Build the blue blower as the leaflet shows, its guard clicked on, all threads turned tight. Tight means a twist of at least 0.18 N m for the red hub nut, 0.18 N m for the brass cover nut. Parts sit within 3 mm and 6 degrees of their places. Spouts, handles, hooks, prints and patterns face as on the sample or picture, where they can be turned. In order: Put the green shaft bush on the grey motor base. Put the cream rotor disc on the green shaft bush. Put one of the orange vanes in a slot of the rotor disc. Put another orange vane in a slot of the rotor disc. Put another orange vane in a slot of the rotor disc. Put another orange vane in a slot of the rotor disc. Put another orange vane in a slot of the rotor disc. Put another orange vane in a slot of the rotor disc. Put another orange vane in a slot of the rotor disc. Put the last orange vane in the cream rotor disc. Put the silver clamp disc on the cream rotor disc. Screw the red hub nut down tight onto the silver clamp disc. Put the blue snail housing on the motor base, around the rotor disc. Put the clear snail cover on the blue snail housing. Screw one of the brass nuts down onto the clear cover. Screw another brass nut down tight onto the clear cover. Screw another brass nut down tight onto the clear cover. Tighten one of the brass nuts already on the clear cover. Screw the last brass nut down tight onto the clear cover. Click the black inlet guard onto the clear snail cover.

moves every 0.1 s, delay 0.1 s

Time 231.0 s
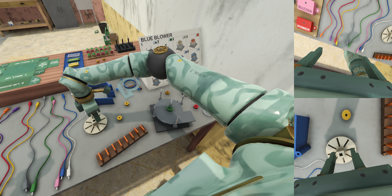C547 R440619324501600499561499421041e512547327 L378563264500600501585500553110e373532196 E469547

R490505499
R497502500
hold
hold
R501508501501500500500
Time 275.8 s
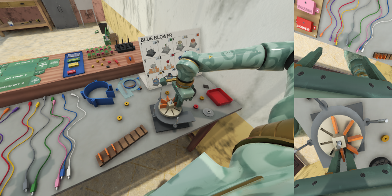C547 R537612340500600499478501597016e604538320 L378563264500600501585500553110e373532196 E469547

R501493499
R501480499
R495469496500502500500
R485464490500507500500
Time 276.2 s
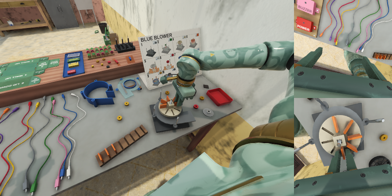C547 R538608340500600499478501598016e605537319 L378563264500600501585500553110e373532196 E469547

R471468482500513500500
R457479473500519500500e466480522
R447491466499523500500e453481529
R444501463499525500500e443490530 Le500501500
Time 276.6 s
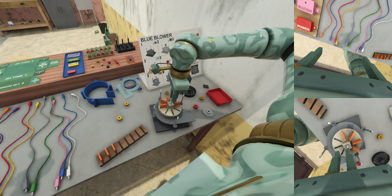C547 R526595333500600500496500600016e597531325 L378563264500600501585500553110e373532196 E469547

R444508463500525500500
R445513464500525501500
R446518465499524501500
R448522465499523501500
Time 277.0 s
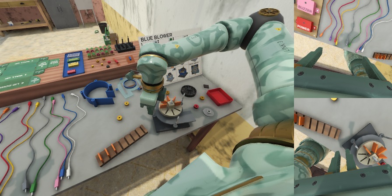C547 R502597316502600500533499594016e570529336 L379562264500600501585500553110e373532196 E469547

R449526466500523501500
R450530467500523501500
R454532470500521502500
R462530475500517502500
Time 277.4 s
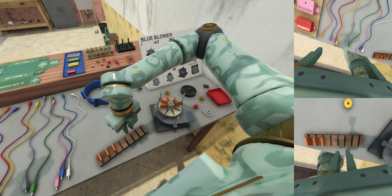C547 R480609302502600500564499577016e540538338 L378562264500600501585500553110e373532196 E469547

R471526481500513501500
R482518488500508501500
R491511494500504501500
hold
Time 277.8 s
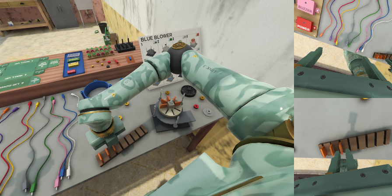C547 R468619293501600500578499563016e525548334 L379562264500600501585500553110e373532196 E469547

hold
R500500500
hold
R500502500
R501508500
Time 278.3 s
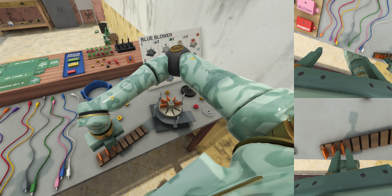C547 R466620293500600499579500562016e525549333 L378562264500600501585500553110e373532196 E469547

R501513500
R500514499
R500513500
R500510500
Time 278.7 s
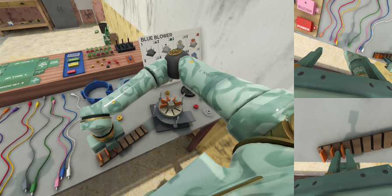C547 R466625292500600499579500562016e524552333 L378562264500600501585500553110e373532196 E469547

R500505500
hold
hold
R501499499500500500484
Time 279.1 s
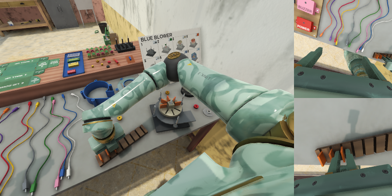C547 R466628293500600499579500562016e524554332 L378562264500600501585500553110e373532196 E469547

hold
R500500500
hold
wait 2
R500489499
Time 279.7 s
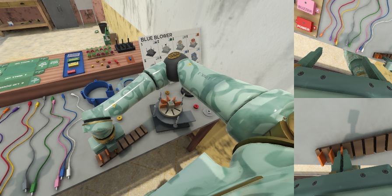C547 R466628293501600499579500562004e524554332 L378562264500600501585500553110e373532196 E469547

R502479500
R513475503501506500500
R525476506501513499500
R540475512501520499500
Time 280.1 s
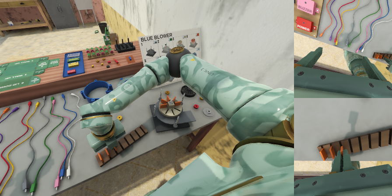C547 R469621293500600500581500559004e527550334 L379562264500600501585500553110e373532196 E469547

R552473518502527499500
R557473524503531499500
R557476527503532498500
R556477532503534498500
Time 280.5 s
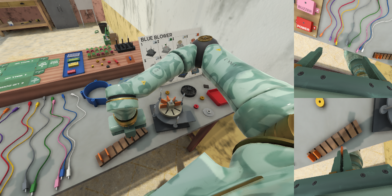C547 R489610301501600503597498526004e548544339 L378562264500600501585500553110e373532196 E469547

R554479536503534499500
R551482540503533499500
R548486543504532500500
R539494539504527500500e544496480
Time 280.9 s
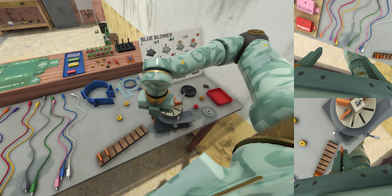C547 R511601316504600506597498476004e578539335 L378562264500600501585500553110e373532196 E469547

R528503530503520500500e527499485
R515509518502512499500
R506512506
R501507501500501500500
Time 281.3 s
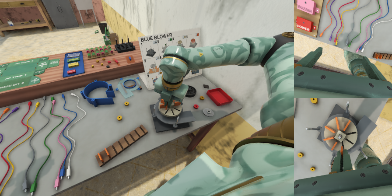C547 R523601329506599508585499447004e592539329 L378562264500600501585500553110e373532196 E469547

hold
hold
R500507500
R500513501
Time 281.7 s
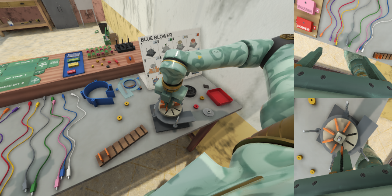C547 R524603330506599508584499446004e593540329 L378562264500600501585500553110e373532196 E469547

R501513502
R501510501
R501507500
R500504500
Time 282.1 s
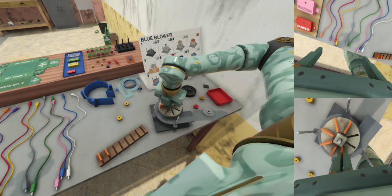C547 R524608330506599508584499446004e592542329 L378562264500600501585500553110e373532196 E469547

R499502499
R499501498
R500502499498500502500
R501503500495500503500
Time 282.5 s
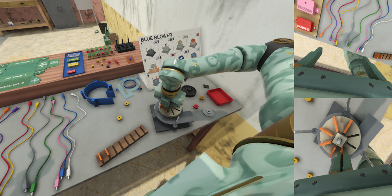C547 R524610330506599508584500446004e592543329 L378562264500600501585500553110e373532196 E469547

R501504500494500504500
R501505501495500504500
hold
hold
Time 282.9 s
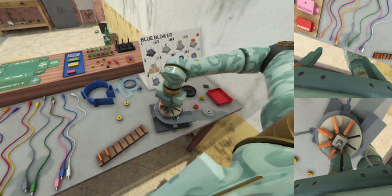C547 R524612330501600500584500446004e595544327 L378562264500600501585500553110e373532196 E469547

hold
hold
hold
R500500500500500500512
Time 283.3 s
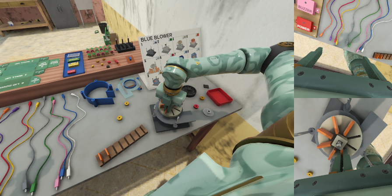C547 R524612331500600500584500446004e595544327 L378562264500600501585500553110e373532196 E469547

hold
hold
hold
R501499499
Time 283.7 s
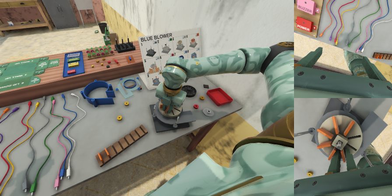C547 R524612331500600500584500446016e595544327 L378562264500600501585500553110e373532196 E469547

R500491499
R500480499
R498477496499498500500
R494481492499496500500
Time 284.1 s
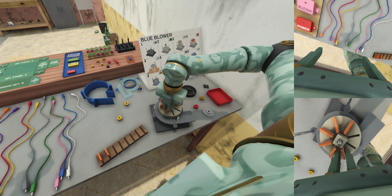C547 R524608330500600500584500446016e596543327 L378562264500600501585500553110e373532196 E469547

R483490482500489500500
R472498469500481500500
R462505461500476500500e456499522
R456509459500473500500
